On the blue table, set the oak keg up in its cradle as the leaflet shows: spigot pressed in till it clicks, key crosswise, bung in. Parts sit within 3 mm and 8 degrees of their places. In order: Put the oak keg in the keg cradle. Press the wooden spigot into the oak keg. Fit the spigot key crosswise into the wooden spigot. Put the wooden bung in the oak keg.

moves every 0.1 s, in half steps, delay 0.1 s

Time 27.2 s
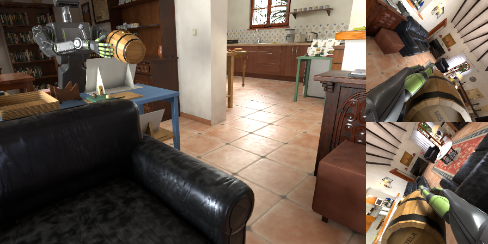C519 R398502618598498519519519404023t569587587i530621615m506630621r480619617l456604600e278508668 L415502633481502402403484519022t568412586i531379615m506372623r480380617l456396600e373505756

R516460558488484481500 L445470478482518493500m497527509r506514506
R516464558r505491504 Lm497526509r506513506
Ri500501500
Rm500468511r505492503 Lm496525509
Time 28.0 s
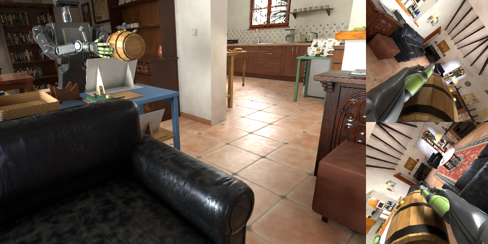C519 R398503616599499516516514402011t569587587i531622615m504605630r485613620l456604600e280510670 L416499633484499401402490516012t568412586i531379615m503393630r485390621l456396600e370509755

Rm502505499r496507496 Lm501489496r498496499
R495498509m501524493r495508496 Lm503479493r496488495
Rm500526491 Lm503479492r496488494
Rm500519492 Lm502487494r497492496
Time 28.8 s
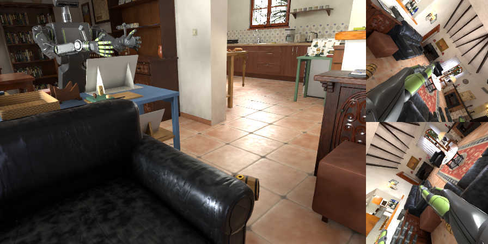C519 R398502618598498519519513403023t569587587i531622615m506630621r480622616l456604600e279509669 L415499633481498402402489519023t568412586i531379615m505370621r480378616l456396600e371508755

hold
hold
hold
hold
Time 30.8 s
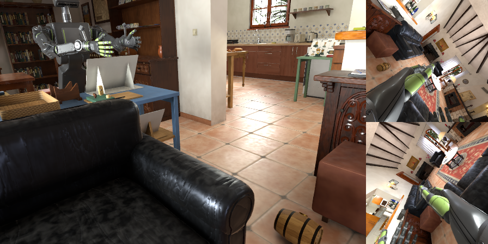C519 R398502618598498519519513403023t569587587i531622615m506630621r480622616l456604600e279509669 L415499633481498402402489519023t568412586i531379615m505370621r480378616l456396600e371508755

hold
hold
hold
hold
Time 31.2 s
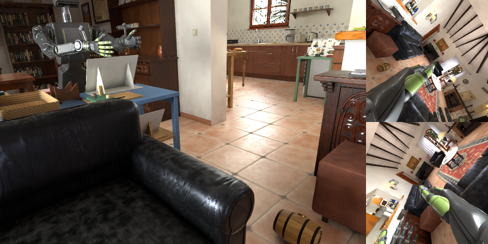C519 R398502618598498519519513403023t569587587i531622615m506630621r480622616l456604600e279509669 L415499633481498402402489519023t568412586i531379615m505370621r480378616l456396600e371508755

hold
R478492520503500503500 L485492522503502503500
R458486533508498508500 L471486543508504509500
R435478546513498514500 L456482565514506513500
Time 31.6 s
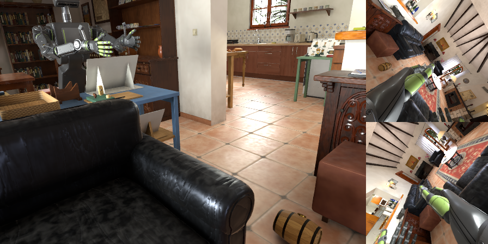C519 R394502621598500520520517403023t569587587i531622615m506630621r480622616l456604600e274515669 L413498637480500402403485520023t568412586i531379615m505370621r480378616l456396600e375510761

R423472559514496518500 L445480578518508516500e549498577
R413472566518494521500 L439480590521508517500e548488580
R406472571520494522500 L433480597524510520500e541482580
R404470574521494524500 L428478601527512521500e536472574
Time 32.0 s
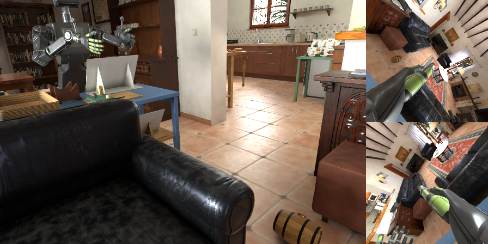C519 R375496635597512523518533407023t569587587i531622615m506630621r480622616l456604600e258521664 L400495657475512404407469521023t568412586i531379615m505370621r480378616l456396600e385509779

R404470574521492524500 L428476601527512521500e531470572
R404470574521492524500 L431476602525512522500e525468563
R405472574522492525500 L432478599525512522500e520468557
R420476563519492520500 L441480584523510518500e515470544
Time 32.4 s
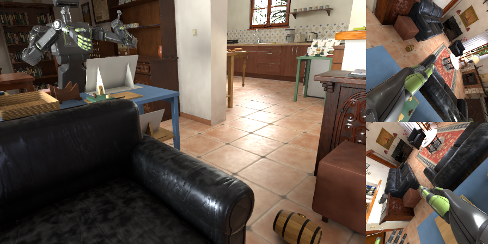C519 R354491652592525530514550415023t569587587i531622615m506630621r480622616l456604600e247517659 L384491679465525410416450519023t568412586i531379615m505370621r480378616l456396600e390502794

R442482547513494516500 L457486562516508513500
R465490526508496509500 L474490535509506507500
R487496510 L488496514
R497498503501498502500 L497496503501502502500
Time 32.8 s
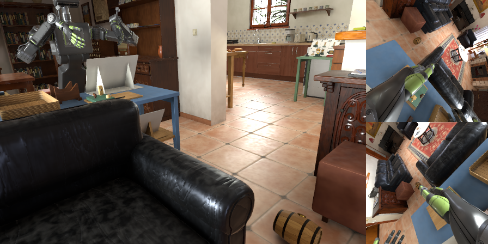C519 R345489658589529534513557419023t569587587i531622615m506630621r480622616l456604600e244515657 L378489688460530413419443517023t568412586i531379615m505370621r480378616l456396600e392499798

hold
hold
B500502500
L496498502 B498506500
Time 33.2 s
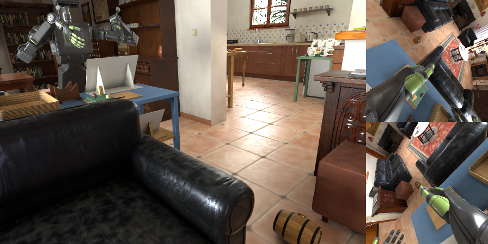C519 R345489658589530534513557419023t569587587i531622615m506630621r480622616l456604600e244514657 L378489688460530413420443518023t568412586i531379615m505370621r480378616l456396600e392499798

R499498503 B496512500
B495518500
B494523500
B492529500
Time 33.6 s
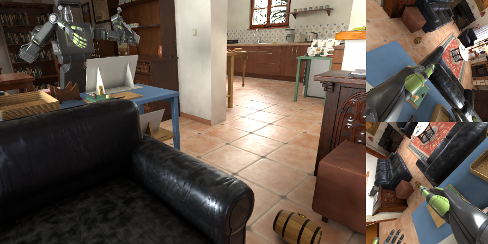C519 R349489665589529535513557419023t569587587i531622615m506630621r480622616l456604600e248514664 L382489694460530413420443518023t568412586i531379615m505370621r480378616l456396600e396499805

B490534500
B489539500
B488544501
B487548501
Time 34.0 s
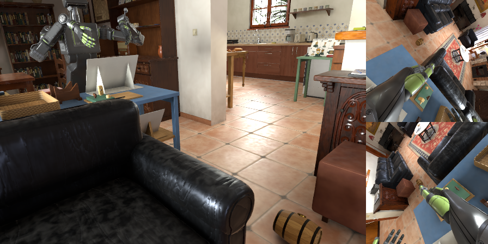C519 R358489680589529535513557419023t569587587i531622615m506630621r480622616l456604600e257514679 L391489710460530413420443518023t568412586i531379615m505370621r480378616l456396600e405499820

B486552500
B485555500
B484558500
B483560501
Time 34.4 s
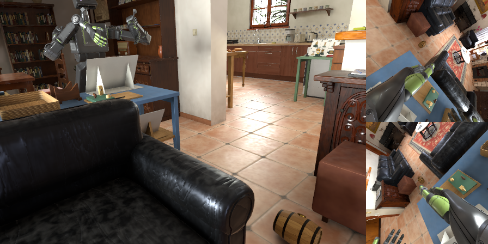C519 R372489702589530535513557419023t569587587i531622615m506630621r480622616l456604600e271514701 L404489731460530413420443518023t568412586i531379615m505370621r480378616l456396600e418499842

B482562501
B482564500
B482566500
B482566500
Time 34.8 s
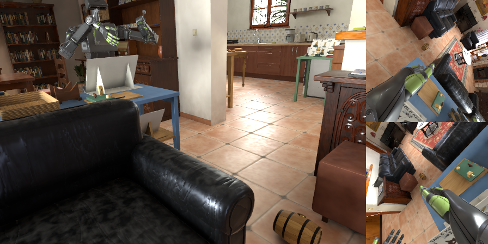C519 R387489727589530535513557419023t569587587i531622615m506630621r480622616l456604600e286514726 L420489757460530413420443518023t568412586i531379615m505370621r480378616l456396600e433499867

B482565501
B482564501
B482564500
B483562500
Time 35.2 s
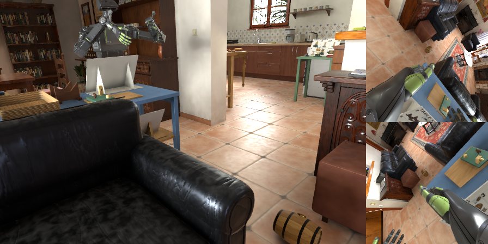C519 R403489753589530535513557419023t569587587i531622615m506630621r480622616l456604600e302514751 L435489783460530413420443518023t568412586i531379615m505370621r480378616l456396600e449499893

B484559500
B484556500
B485554500
B486550501
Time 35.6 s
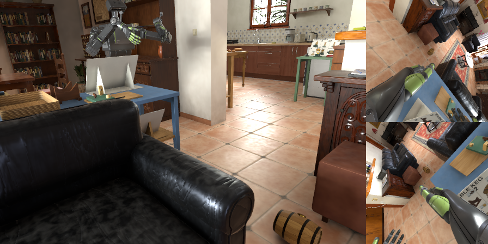C519 R417489776589530535513557419023t569587587i531622615m506630621r480622616l456604600e315514774 L449489805460529413420443518023t568412586i531379615m505370621r480378616l456396600e462499915

B487545501
B488541500
B490536500
B492531500
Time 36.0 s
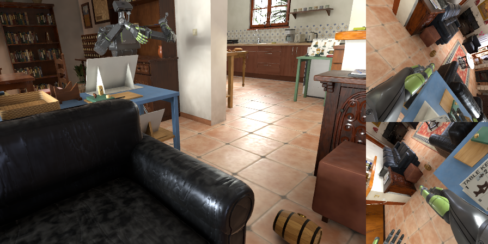C519 R427489793589530535513557419023t569587587i531622615m506630621r480622616l456604600e325514790 L459489822460529413420443518023t568412586i531379615m505370621r480378616l456396600e472499932

B493526500
B494520500
B496515500
B498509500
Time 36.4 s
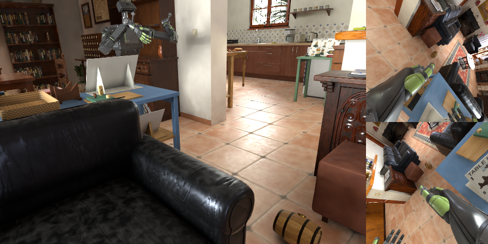C519 R432489801589530535513557419023t569587587i531622615m506630621r480622616l456604600e330514799 L464489831460529413420443517023t568412586i531379615m505370621r480378616l456396600e477499940

hold
B503502500
B509506500
B516511500
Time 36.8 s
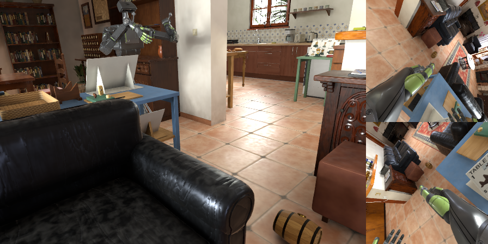C519 R433489801589529535513557419023t569587587i531622615m506630621r480622616l456604600e333514799 L465489830460530413420443517023t568412586i531379615m505370621r480378616l456396600e480499940

B522516500
B527520500
B532524499
B538528499
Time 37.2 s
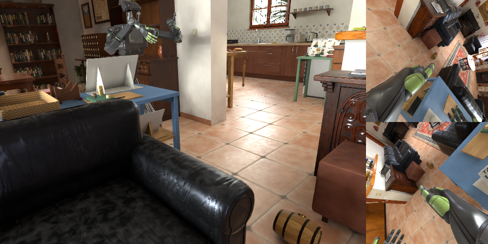C519 R448489798589530535513557419023t569587587i531622615m506630621r480622616l456604600e347514797 L481489828460530413420443517023t568412586i531379615m505370621r480378616l456396600e494499938

B542531499
B546533500
B549535499
B552537499
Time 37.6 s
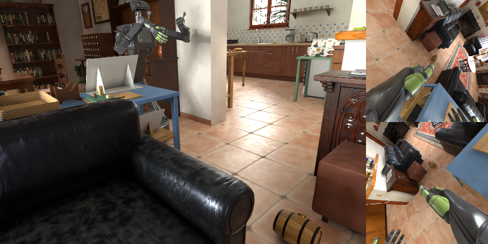C519 R472489793589530535513557419023t569587587i531622615m506630621r480622616l456604600e371514792 L505489823460530413420443518023t568412586i531379615m505370621r480378616l456396600e518499933

B553539499
B555540499
B556541499
B556541500
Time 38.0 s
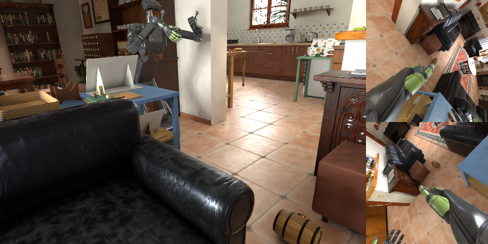C519 R502489787589530534513557419023t569587587i531622615m506630621r480622616l456604600e400514786 L534489817460530413420443518023t568412586i531379615m505370621r480378616l456396600e548499927

B556541499
B554539499
B552538499
B550536499
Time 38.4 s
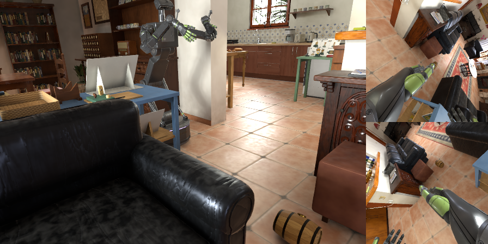C519 R531489782589530534512557419023t569587587i531622615m506630621r480622616l456604600e429514781 L564489811459530414420443518023t568412586i531379615m505370621r480378616l456396600e577499921

B546534499
B543531500
B539528500
B534524500
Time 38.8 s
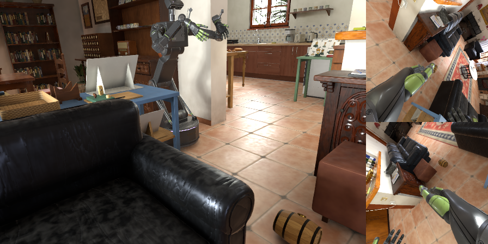C519 R554489777589530534512557418023t569587587i531622615m506630621r480622616l456604600e453514776 L587489807459529414420443518023t568412586i531379615m505370621r480378616l456396600e601499916

B528521499
B523517499
B517512500
B511508500
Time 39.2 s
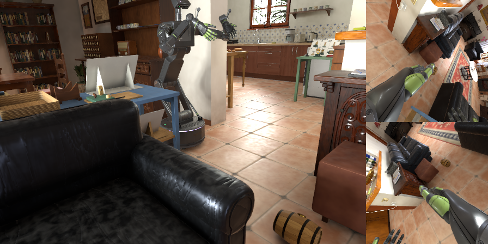C519 R567489774589530534512557418023t569587587i531622615m506630621r480622616l456604600e465514774 L600489804459529414420443518023t568412586i531379615m505370621r480378616l456396600e614499914

hold
B502501499
B505500499
B509501497
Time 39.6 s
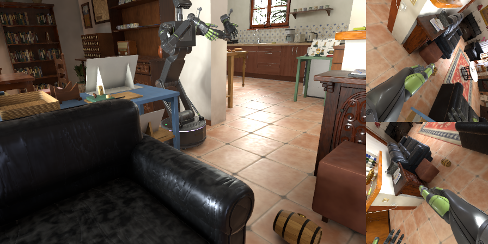C519 R568488774589529534512556418023t569587587i531622615m506630621r480622616l456604600e467514773 L601488803459529414420443519023t568412586i531379615m505370621r480378616l456396600e616499913

B513502495
B518502493
B523502492
B526503491
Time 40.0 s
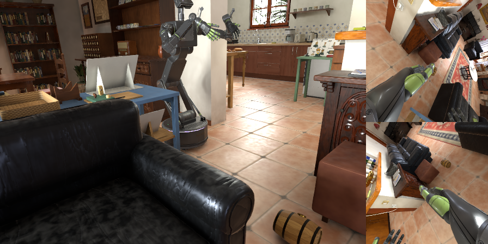C519 R572489767590530532510557418023t569587587i531622615m506630621r480622616l456604600e471514768 L606489795457530415420443520023t568412586i531379615m505370621r480378616l456396600e622499905

B529503490
B532504489
B535504487
B539504486
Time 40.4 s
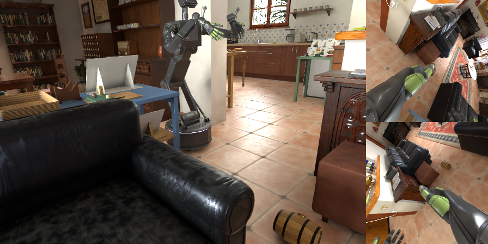C519 R578489755591530529507557418023t569587587i531622615m506630621r480622616l456604600e477514760 L613489782454530416421443523023t568412586i531379615m505370621r480378616l456396600e633499891

B543505485
B545505484
B547505483
B550505482
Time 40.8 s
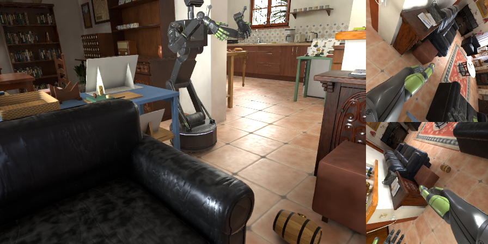C519 R587489737592530524503557418023t569587587i531622615m506630621r480622616l456604600e486514747 L622489763450530418422443527023t568412586i531379615m505370621r480378616l456396600e648499871

B553505481
B553505481
B555506481
B557506480
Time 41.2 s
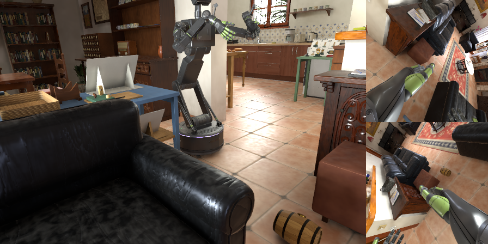C519 R595489716594530519499557418023t569587587i531622615m506630621r480622616l456604600e495514732 L632489739445530422424443531023t568412586i531379615m505370621r480378616l456396600e665499845

B557506479
B557506479
B558506479
B558506480
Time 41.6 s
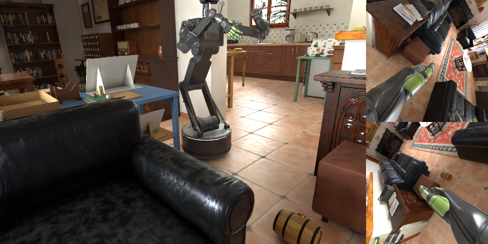C519 R603489692595530513493557418023t569587587i531622615m506630621r480622616l456604600e504514715 L642489713440530425426443536023t568412586i531379615m505370621r480378616l456396600e680499817

B558506480
B557506480
B557506479
B556506480
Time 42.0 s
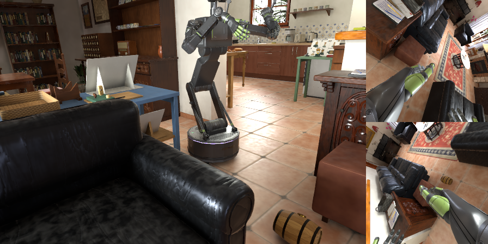C519 R609489668595530507488557418023t569587587i531622615m506630621r480622616l456604600e512514697 L649489687436530429429443541023t568412586i531379615m505370621r480378616l456396600e695499788

B554505481
B552505481
B550505482
B548505483
